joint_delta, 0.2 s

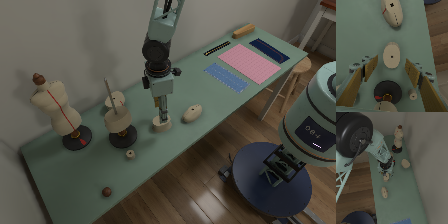R joints 46 49 116 -1 15 -21, 500 -495 120, -1 0 -100, 41 91 0, 80. Torso joints 221. Camera 838 -38 858, -39 -47 -80, -77 64 0

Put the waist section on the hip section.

R501513501497485502500
